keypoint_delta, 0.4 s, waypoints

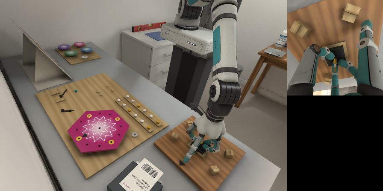R 271 537 422, 0 100 0, 88 0 -47, 17, tips 0 -17 133, 99 -32 141, 9 14 132, -10 13 132, -103 -33 138. Base. Camera 1378, 5 60 80, 100 -8 0

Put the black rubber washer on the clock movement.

R500502501504500497496500501t500501499i502500499m499499499r501499499l500499500 B500500500
